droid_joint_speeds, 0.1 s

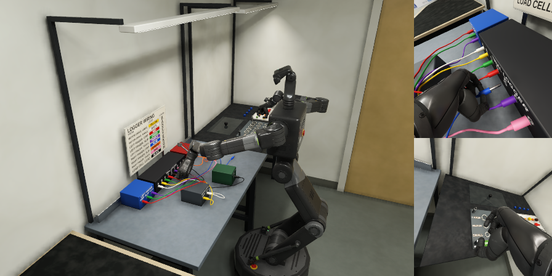R joints 105 125 -102 125 71 -58 36, 264 -533 1018, 8 15 -99, 87 -49 0, 17, tips 17 24 106, 17 69 108, 6 43 74, -10 40 66, -22 39 60. L joints 75 26 -101 72 50 -84 152, 579 224 848, 30 -13 -94, -3 -99 12, 0, tips 18 -36 106, 18 -58 107, 6 -45 63, -10 -43 56, -22 -42 51. Torso joints 354. Base. Camera -269 1770 1947, 36 -83 -43, -92 -39 -1

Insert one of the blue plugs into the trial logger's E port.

[0.00, 0.00, 0.00, 0.00, 0.00, 0.00, 0.00, 0.82, 0.000, 0.000, 0.000, 0.000, 0.000, 0.000, 0.000, 0.000, 0.000, 0.000, 0.000, 0.000, 0.000, 0.000, 0.000, 0.02, -0.12, 0.05, -0.26, 0.20, -0.07, -0.30, 0.99, 0.000, 0.000, 0.000, 0.000, 0.000, 0.000, 0.000, 0.000, 0.000, 0.000, 0.000, 0.000, 0.000, 0.000, 0.000, 0.000, 0.000, 0.000, 0.00]
